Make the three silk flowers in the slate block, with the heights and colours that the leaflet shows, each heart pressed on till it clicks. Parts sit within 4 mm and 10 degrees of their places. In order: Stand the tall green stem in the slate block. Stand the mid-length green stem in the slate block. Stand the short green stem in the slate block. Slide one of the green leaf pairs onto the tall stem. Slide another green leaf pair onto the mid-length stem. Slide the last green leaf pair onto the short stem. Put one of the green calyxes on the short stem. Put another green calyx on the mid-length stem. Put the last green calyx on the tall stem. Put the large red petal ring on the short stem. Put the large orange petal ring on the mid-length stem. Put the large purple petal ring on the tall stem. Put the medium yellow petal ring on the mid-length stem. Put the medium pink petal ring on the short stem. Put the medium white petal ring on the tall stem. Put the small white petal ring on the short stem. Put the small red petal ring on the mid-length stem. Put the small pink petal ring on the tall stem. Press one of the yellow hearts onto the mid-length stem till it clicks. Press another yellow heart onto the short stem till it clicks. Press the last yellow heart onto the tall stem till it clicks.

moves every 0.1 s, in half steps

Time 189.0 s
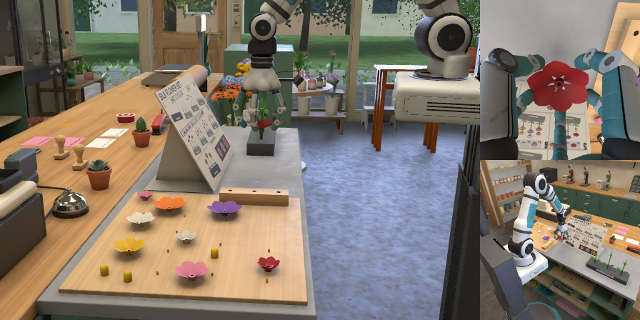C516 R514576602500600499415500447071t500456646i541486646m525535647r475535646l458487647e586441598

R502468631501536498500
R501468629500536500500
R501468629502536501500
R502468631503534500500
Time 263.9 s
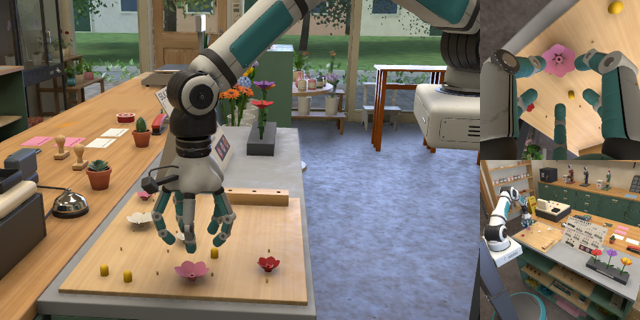C516 R481597464500600500508500600069t500458647i541487647m525534647r475535647l460487647e557478502

hold
hold
hold
hold
R500506500
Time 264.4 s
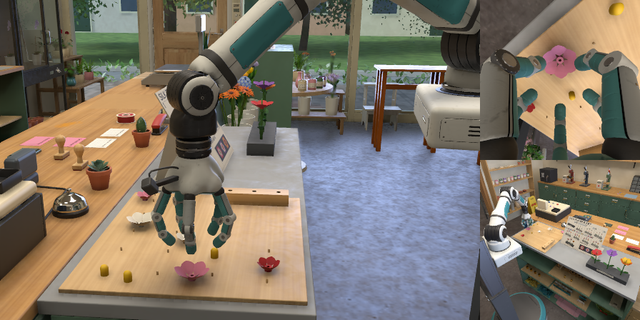C516 R481597463500600501508499600069t500458647i541487647m525534647r475535647l460487647e557478502

R498516496
R497526495
R497530495
R500538497
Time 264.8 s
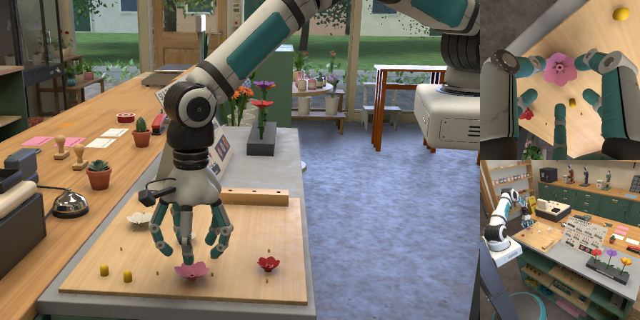C516 R480603462500600501508499600069t500458647i541487647m525534647r475535647l460487647e555482501

R498540499
R500538500
R502532501499502502500
R502524501
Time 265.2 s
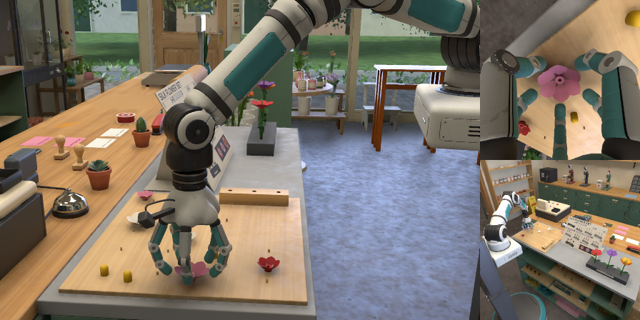C516 R479612461500600500509500600069t500458647i541487647m525534647r475535647l460487647e553488500

R503518503
R503510503
hold
hold
Rt500502500i498500500m499498500r501498500l502500500
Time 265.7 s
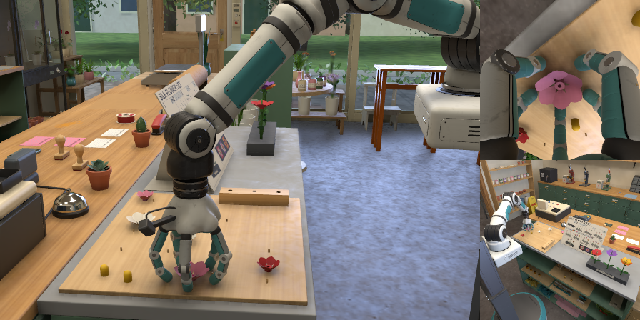C516 R479614462500600500509500600069t500458647i541487647m525534647r475535647l460487647e552490499

Rt500505500i495501500m497496500r503495500l505501500
Rt500505500
Rt500505500i495502500m497496500r503495500l505502500
R502498501t500504500i495502500m497496500r502496500l505502500
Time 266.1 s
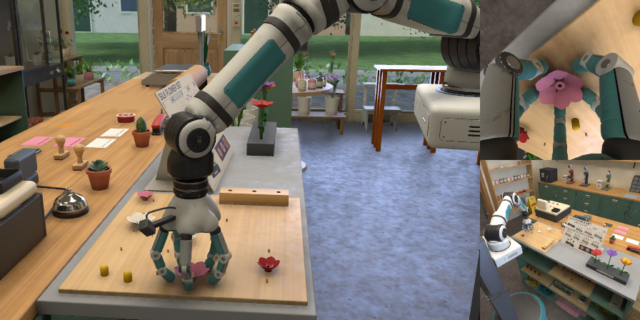C516 R479614462500600500509500600059t500463647i536488647m522531647r478530647l463488647e552490499

Rt500502499i496501499m498497499r502497499l504501499
R502498501t500505499i493502498m496494498r504494498l508502498
Rt500501500i499500500m500499500r501500500l503501500
Rt500500501
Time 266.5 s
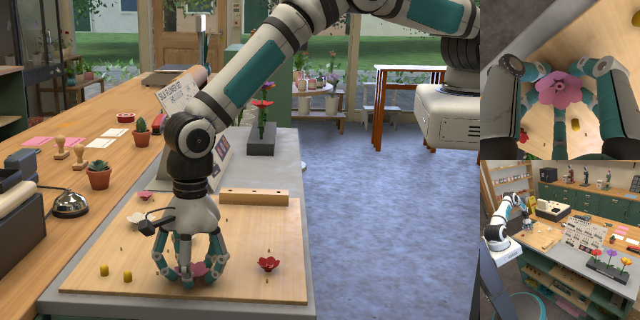C516 R479615462500600500509500600048t500468646i530490646m519526645r481525646l468490646e552490499

R503492500m501502501
R503488500
R503482503
R503474503
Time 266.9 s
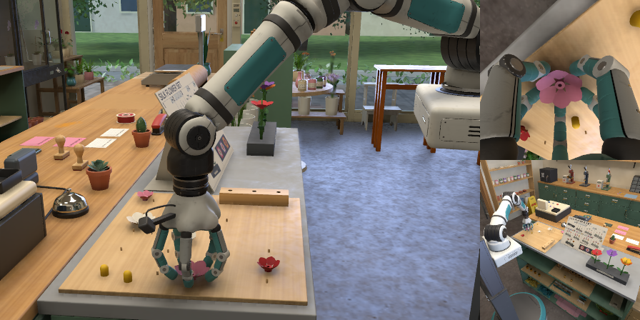C516 R479613461500600500509500600052t500466647i532489646m520528646r480528647l468490647e553489499

R502468501
R502468501
R502470501
R503476503
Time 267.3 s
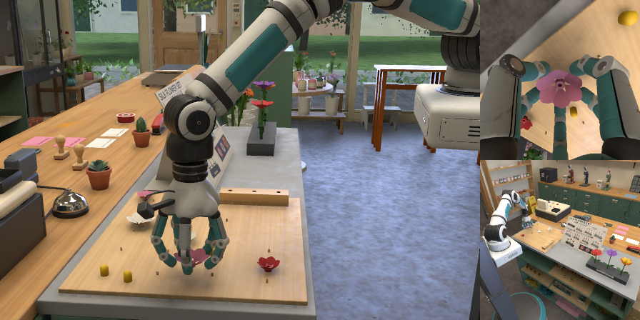C516 R479606461500600500509500600052t500466647i532489647m520528646r480528647l468490647e554485500

R503486503
hold
hold
hold
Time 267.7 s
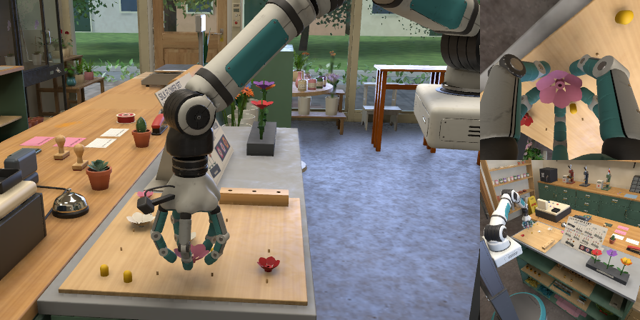C516 R479605461500600500509500600052t500466647i532489647m520528646r480528647l468490647e554484500

R506488518500496500500
R508478540500492500500
R513470573500488500500
R519468598500482500500
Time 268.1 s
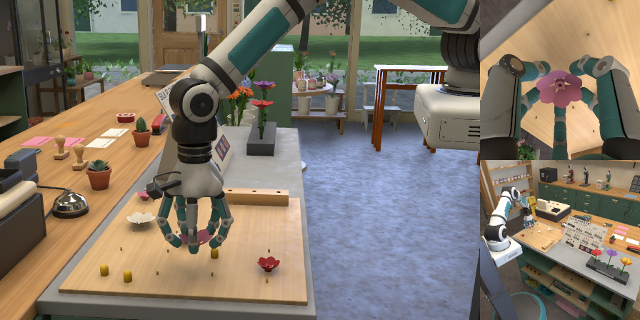C516 R481601473500600500502500600052t500466647i532489647m520528646r480528647l468490647e555478505

R522466616500474500500
R521466623500470500500
R520468624500466500500
R523470624501464498500
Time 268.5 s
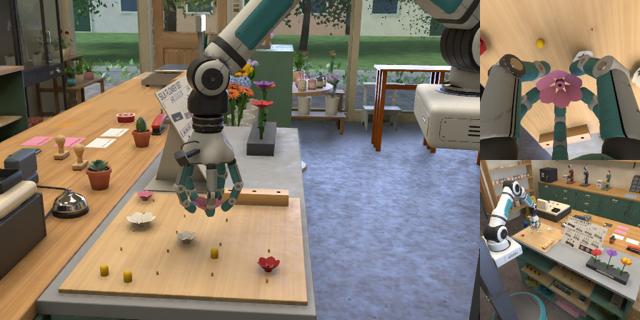C516 R485594499499600499478500598052t500466647i532489647m520528646r480528647l468490647e559465518

R523470624501460498500
R523470624501458498500
R521470626501456498500
R521470626500452500500
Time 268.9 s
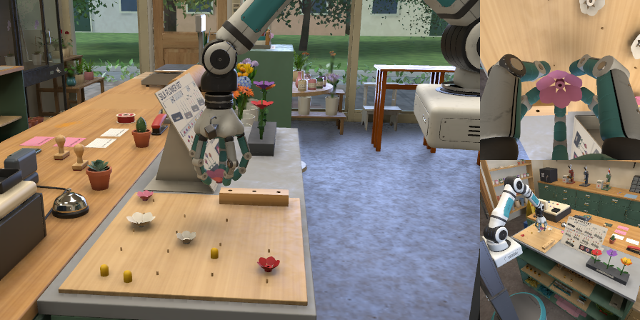C516 R490588526500600499448501586052t500466647i532489647m520528646r480528647l468490647e564456531

R521472626502450501500
R523472624503450500500
R523472624501448498500
R521472626501446498500
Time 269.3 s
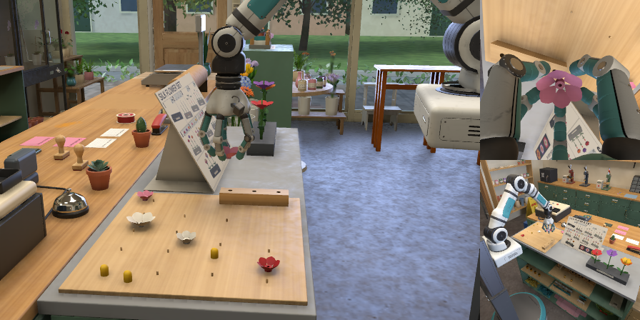C516 R494582553500600499420500560052t500466647i532489647m520528646r480528647l468490647e569451543

R521474626502446501500
R521474626502446501500
R523474624501446498500
R521474626501446498500
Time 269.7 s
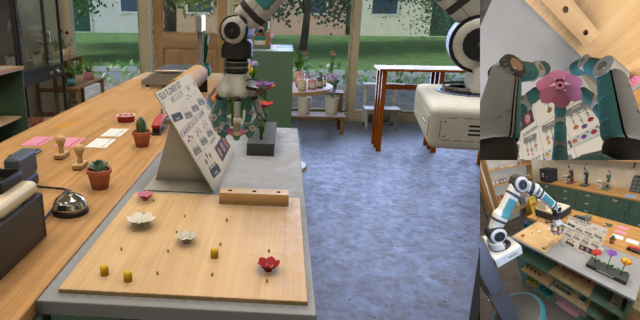C516 R498577580500600499403500523052t500466647i532489647m520528646r480528647l468490647e573450554

R521474626503446500500
R521474626502446501500
R523474624500448500500
R523476624501448498500
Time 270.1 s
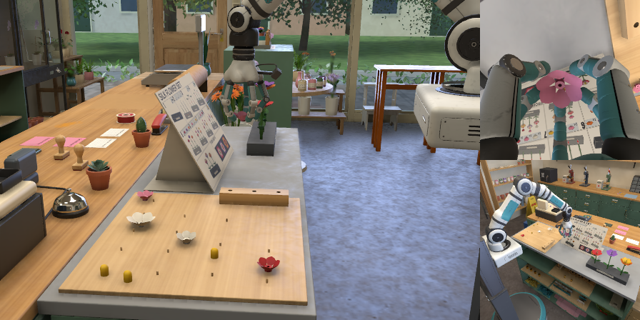C516 R503571607500600499401500483052t500466647i532489647m520528646r480528647l468490647e576451565

R521476626503450500500
R521476626502452501500
R523476624502454501500
R523476624503456500500
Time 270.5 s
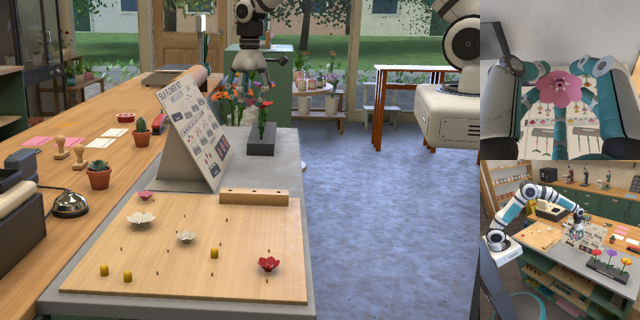C516 R507567635500600499414500450052t500466647i532489647m520528646r480528647l468490647e578456577

R521476623501460498500
R521478623500462500500
R523480624502466501500
R521480623502470501500
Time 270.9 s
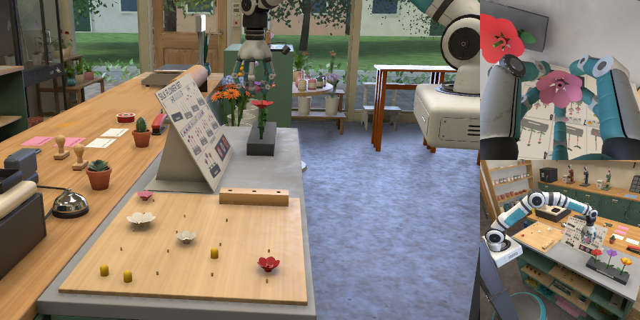C516 R512562662500600499430500428052t500466647i532489647m520528646r480528647l468490647e578466590

R520484614502474501500
R518488602502480501500
R513494575503486500500
R509498546503492500500
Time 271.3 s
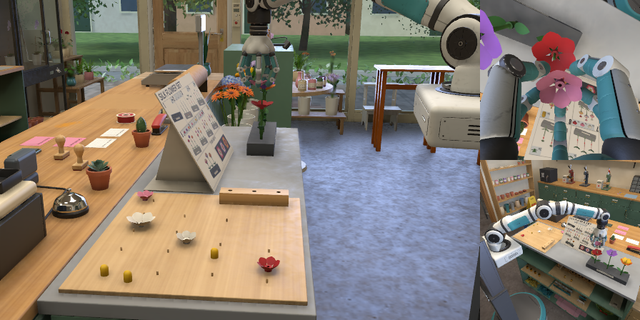C516 R515561682500600499441500419052t500466647i532489647m520528646r480528647l468490647e577482602

R506500521
hold
hold
R501496496500500500500
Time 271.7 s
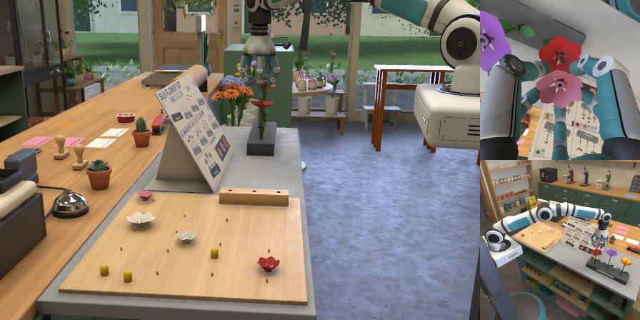C516 R515561684500600500441500419052t500466647i532489647m520528646r480528647l468490647e577485603

hold
hold
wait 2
R501498496
R499498494
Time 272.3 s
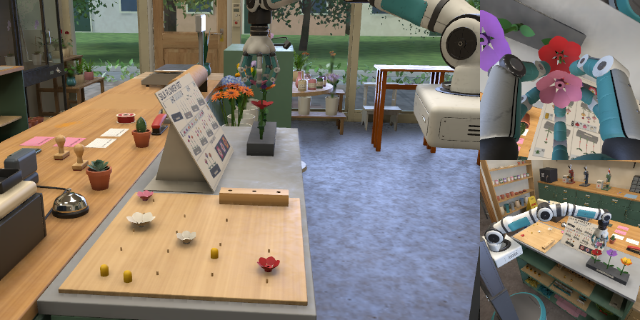C516 R515561683500600500441500419052t500466647i532489647m520528646r480528647l468490647e577485603

R499496494
hold
hold
R503498497
R508504499
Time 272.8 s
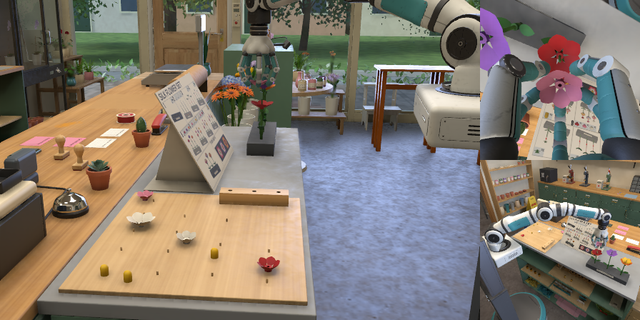C516 R515561683500600500441500419052t500466647i532489647m520528646r480528647l468490647e577485603

R513510500
R514514501
R514518501
R513522503
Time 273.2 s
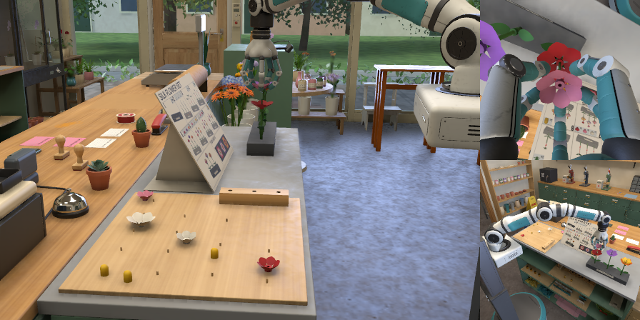C516 R517564684500600500441500419052t500466647i532489647m520528646r480528647l468490647e578484604

R510524500
R506522499
R504516498
R503514497
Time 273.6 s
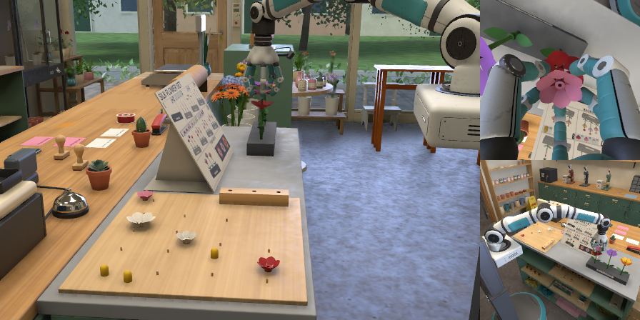C516 R518569685500600500441500419052t500466647i532489647m520528646r480528647l468490647e578486604

R503512497
R503512497
R503512497
R501512496
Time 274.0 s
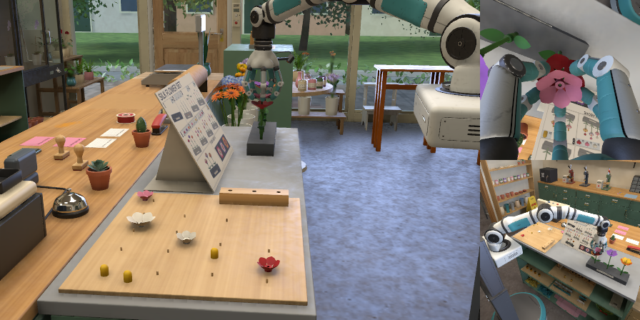C516 R519573684500600500441500419052t500466647i532489647m520528646r480528647l468490647e578487605

R501508496
hold
R501498498
hold
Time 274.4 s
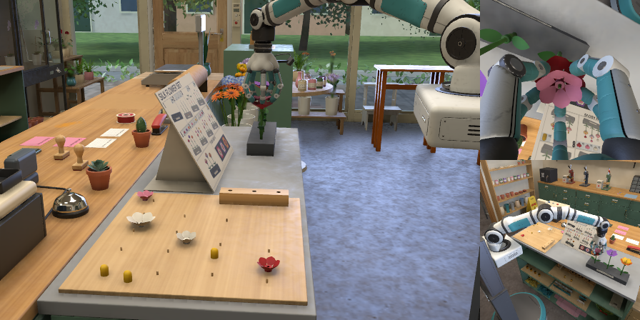C516 R518574684500600500441500419052t500466647i532489647m520528646r480528647l468490647e578487605

hold
Rt500499500i502500500m501501500r499501500l499499500
Rt500495500i505499500m503504500r497504500l495498500
Rt500492500i508498500m505506500r495506500l493497500
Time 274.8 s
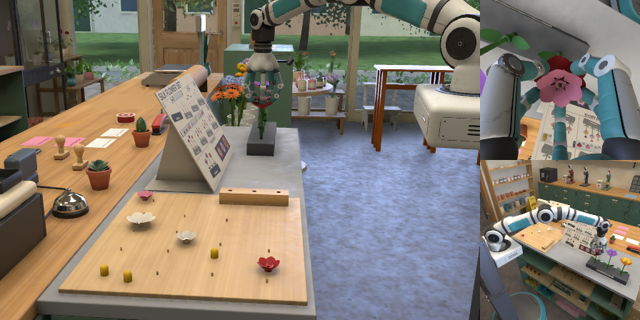C516 R518574684500600500441500419057t500463647i535489647m521530646r479530647l465489647e578487605

hold
Rl496499500
hold
hold
hold
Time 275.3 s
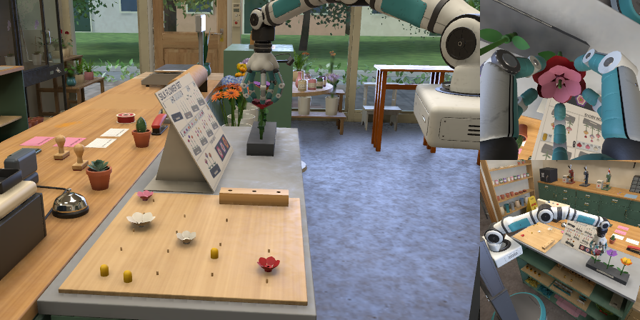C516 R518574684500600500441500419068t500458647i540487647m525534646r475534647l460487647e578487605

R503478497m500501500
R502462494
R501464486500502500500
R497480469500504500500
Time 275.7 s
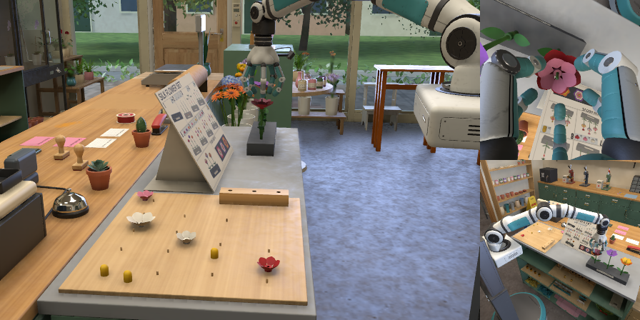C516 R518569683500600500441500420068t500458647i540487647m525534646r475534647l460487647e578484604

R491488438500512500500
R483494406500520500500
R479498383500530500500
R477504370500536500500
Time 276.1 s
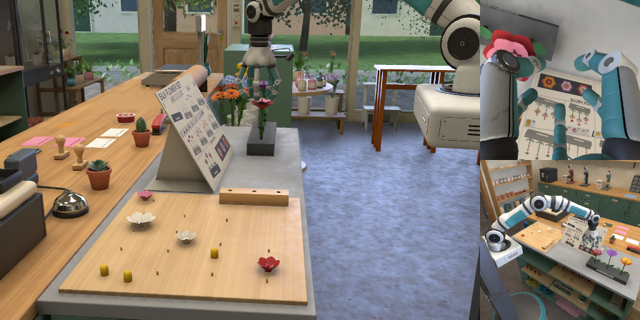C516 R514568662500600500427500431068t500458647i540487647m525534646r475534647l460487647e578469594

R476508367500542500500
R474510370500546500500
R474510370498550499500
R471512371497554500500
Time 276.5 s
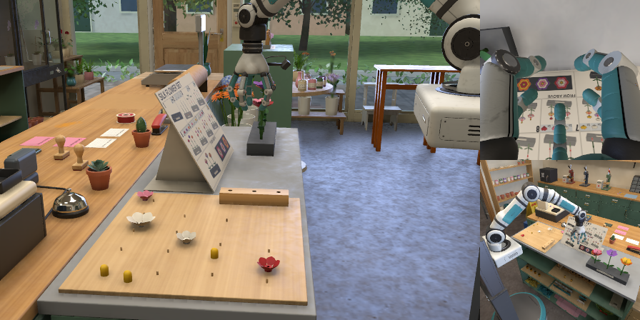C516 R508571634500600500408500461068t500458647i540487647m525535646r475534647l460487647e577458580

R471514371499558502500
R470514372500560500500
R469514374498562499500
R466516374497564500500
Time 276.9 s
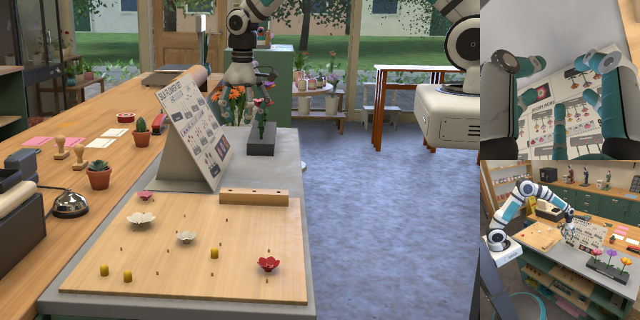C516 R501575606501600500400501506068t500458647i540487647m525535646r475534647l460487647e575453568

R466520374499566502500
R464520376499566502500
R462520376499566502500
R459522379499564502500
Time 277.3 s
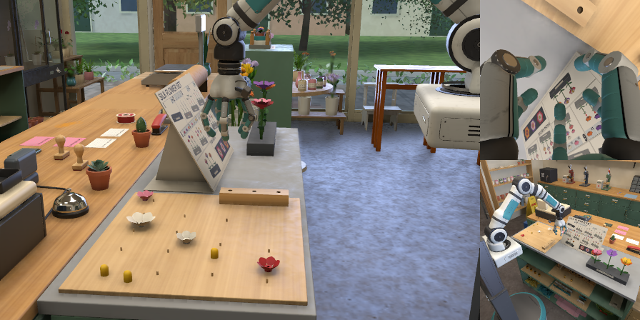C516 R492579579500600501415500553068t500458647i540487647m525535646r475534647l460487647e570453557

R458524381497562500500
R454526382497562500500
R450526384499560502500
R447530385499558502500
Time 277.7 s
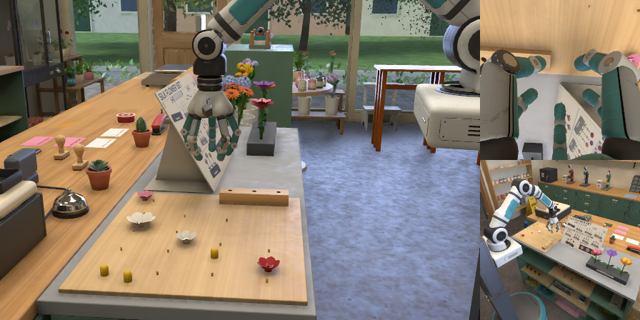C516 R481586553500600500447500585068t500458647i540487647m525535646r475534647l460487647e562458546

R442532388499554502500
R437536394499550502500
R429540404499546502500
R423544414499542502500
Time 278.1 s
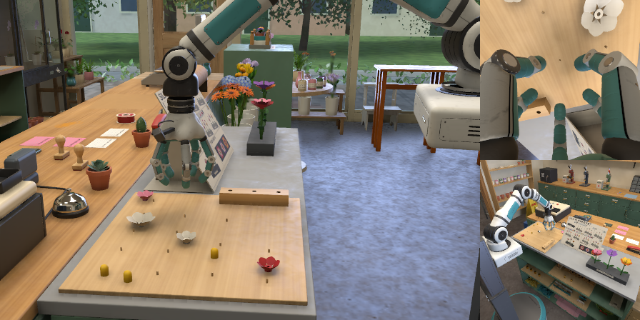C516 R466594530501600500481500598068t500458647i540487647m525535646r475534647l460487647e552471535

R419544434499534502500
R420544456499526502500
R434536477499518502500
R452526492499512502500
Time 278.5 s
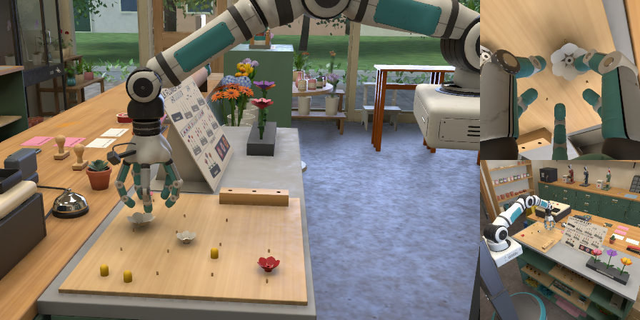C516 R450603521501600500499500600068t500458647i540487647m525535646r475534647l460487647e542494530

R473512501
hold
hold
hold
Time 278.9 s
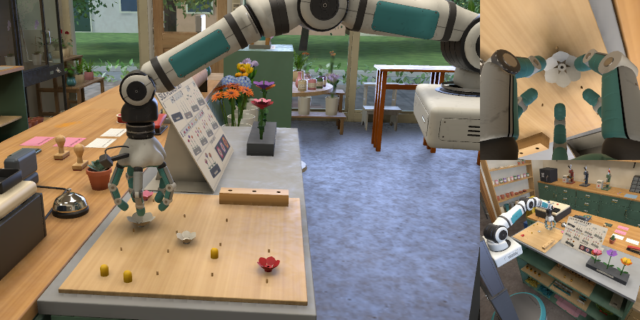C516 R448604521500600500500500600068t500458647i540487647m525535646r475534647l460487647e541499530

hold
hold
R503498503
R503498505
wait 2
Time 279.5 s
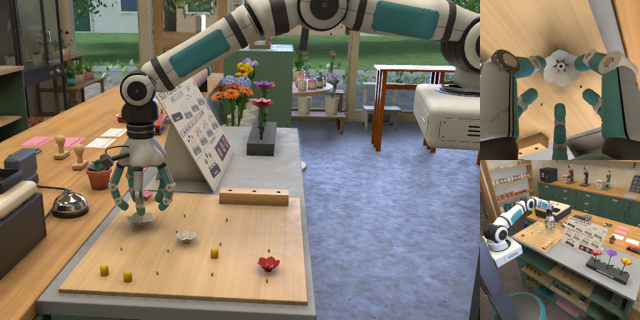C516 R448604522500600500500500600068t500458647i540487647m525535646r475534647l460487647e541499530

hold
R500504497
R495510493
R494514492
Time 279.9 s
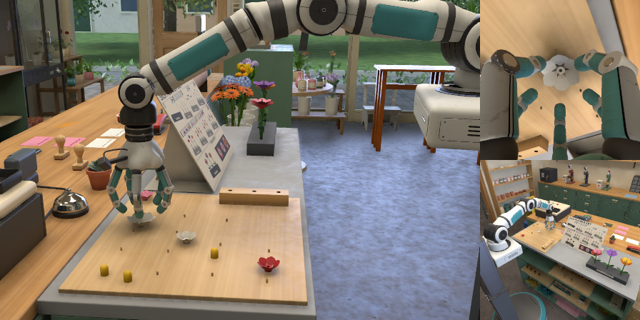C516 R447606520500600500500500600068t500458647i540487647m525535646r475534647l460487647e540502530

R497518495
R500526497
R502530501
R502526501
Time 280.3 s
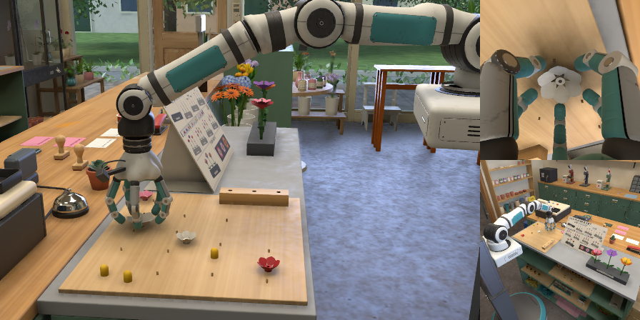C516 R446612520500600500500500600068t500458647i540487647m525535646r475534647l460487647e539508529

R503518503
R504508501
hold
hold
hold
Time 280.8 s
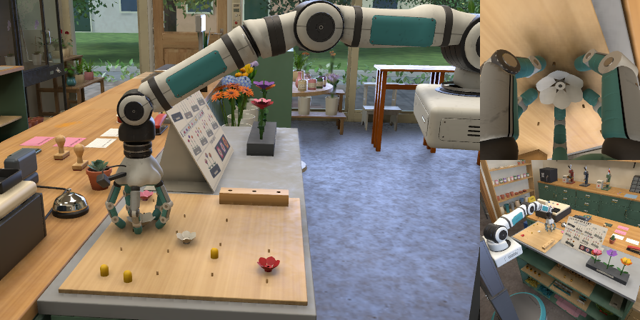C516 R446614520500600500500500600068t500458647i540487647m525535646r475534647l460487647e539510529

Rt500504500i497501500m498497500r502497500l504501500
R502498501t500506500i495501500m498496500r503496500l505502500
Rm498496500r503496500l505502500
Rt500505500i495501500m497496500r503496500l505502500
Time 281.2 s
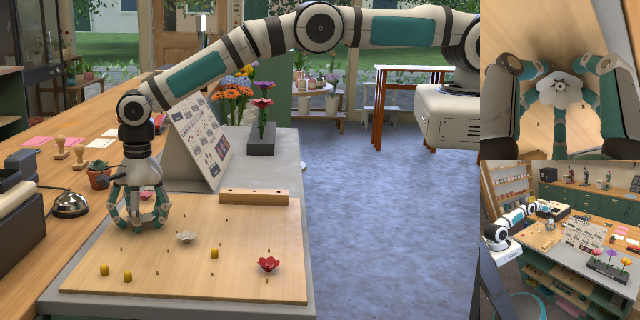C516 R446614520500600500500500600059t500464647i536488647m523531646r478530647l464488647e539510529

Ri496501500m497496500
Rt500504499i495502499m497496499r503496499l506502498
R502494501t500500499i498501500m499498500r501499500l501500500
R502492501t500499500
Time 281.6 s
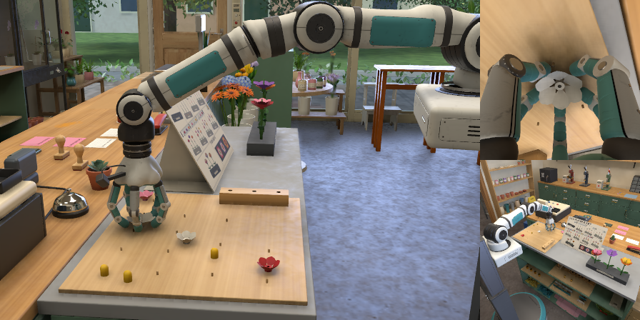C516 R446614520500600500500500600051t500467646i532490646m520527646r480527646l468490646e539510529

R503486503
R503478503
R503470503
R504466501
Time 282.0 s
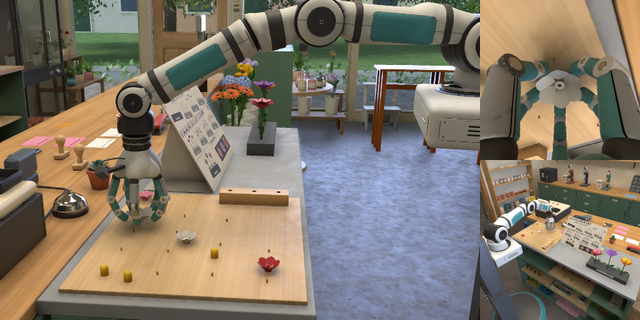C516 R446609520500600500500500600053t500465647i532490647m520527646r480528647l468490647e539507529

R504468501
R502472501
R502480501
hold
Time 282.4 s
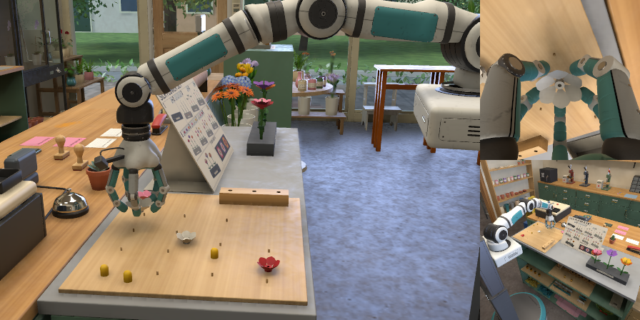C516 R446605520500600500500500600053t500465647i532490647m520527646r480528647l468490647e540503529

hold
hold
R518482507500498500500
R534466512500496500500
R552450532499492502500
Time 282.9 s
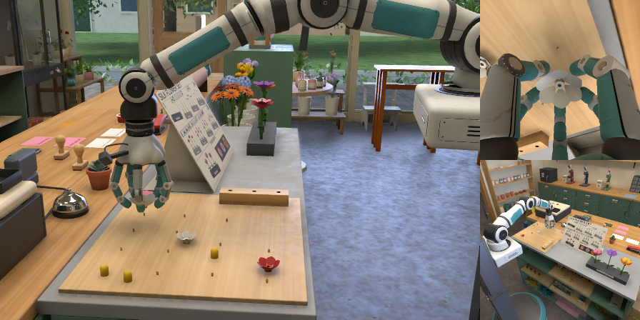C516 R449602521500600500498500600053t500465647i532490647m520527646r480528647l468490647e542496530

R565444553500486500500
R573442572500482500500
R576446585500478500500
R575450595501474498500
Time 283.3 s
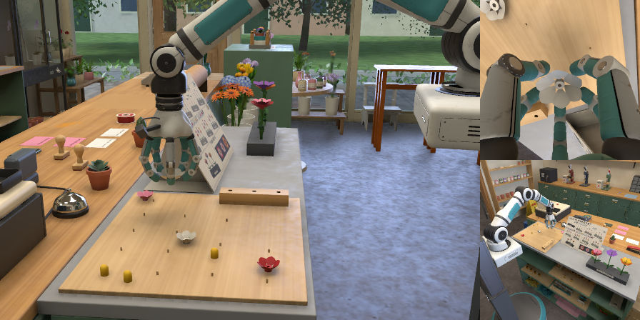C516 R463590535499600500485500599053t500465647i532490647m520527646r480528647l468489647e551473537

R573452601501472498500
R569456602501470498500
R566460605500468497500
R564462609500468497500
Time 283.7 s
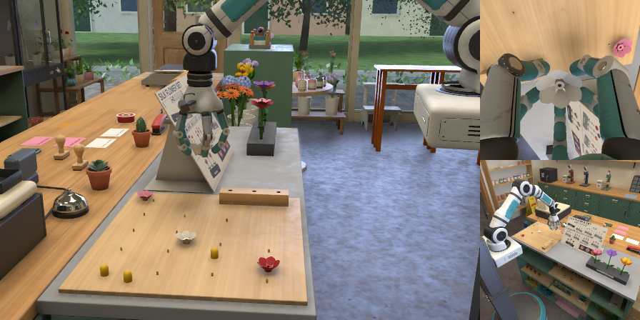C516 R478581557500600500464500593053t500465647i532490647m520527646r480528647l468489647e561459546

R564464611501466498500
R561466612500466500500
R557468614500466500500
R555468617501468498500
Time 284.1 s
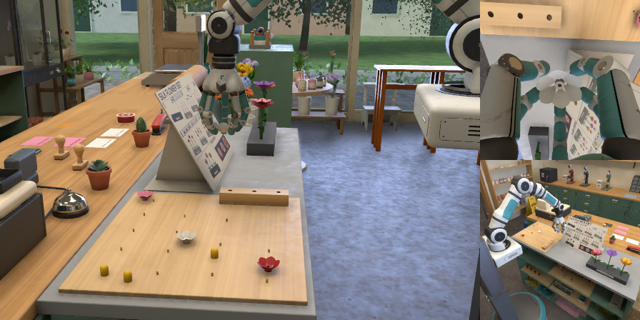C516 R491574581499600499441500581053t500465647i532490647m520527646r480528647l468489647e571452556

R551470618501468498500
R545472619501470498500
R539472620501472498500
R530476622503474500500
